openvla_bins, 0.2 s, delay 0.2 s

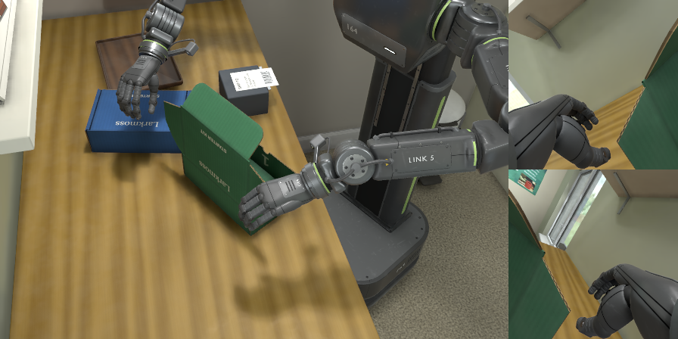R -238 -125 1154, -4 93 36, -47 30 -83, 36, tips 13 15 104, 18 64 105, 3 64 105, -11 65 102, -23 66 92. L 3 78 975, -46 58 67, 83 0 56, 36, tips 13 -15 105, 18 -64 105, 4 -63 105, -10 -64 102, -23 -66 92. Base. Camera 958, 1 -67 -74

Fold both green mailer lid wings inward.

144 123 130 114 138 149 117 128 128 128 128 128 128 128 128 128 128 128 128 128 128 128 135 115 137 122 101 122 114 128 128 128 128 128 128 128 128 128 128 128 128 128 128 128 128 128 128
